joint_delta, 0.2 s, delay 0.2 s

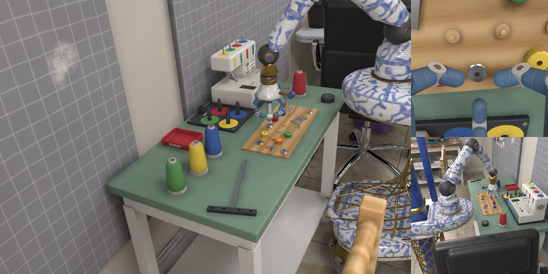R joints -40 44 -7 103 9 33 -27, 442 267 781, 1 0 -100, 58 82 0, 35, tips 0 -26 133, 22 13 133, -22 13 133. Torso joints 506. Base. Camera -53 1479 1470, 47 -73 -50, -86 -50 -10

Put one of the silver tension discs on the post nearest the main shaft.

R511541508491504468497501t500500500i500500500m500500500
